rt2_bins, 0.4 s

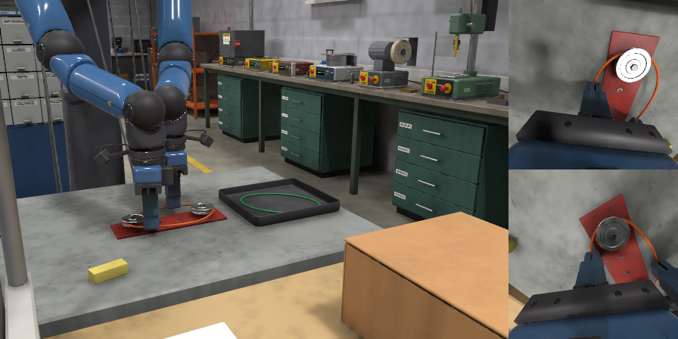R 580 -98 29, 0 0 -100, -91 42 0, 2. L 491 -10 27, 0 0 -100, 98 -20 0, 2. Base. Camera 1435 -430 391, -80 54 -27, 56 83 0

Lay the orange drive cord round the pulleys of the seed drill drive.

0 128 128 128 128 128 128 208 128 128 128 128 128 128 209 128 128 128
